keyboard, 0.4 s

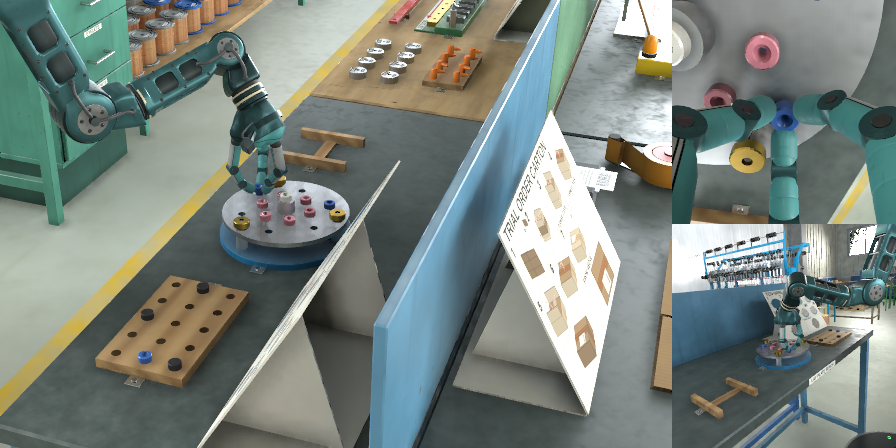R -126 870 1632, 0 100 0, -80 0 60, 14, tips 0 -15 152, 14 8 151, -13 8 152. Base. Camera 940, 1 50 86, 100 -1 0

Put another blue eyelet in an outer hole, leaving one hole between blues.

> d1 f1 x14
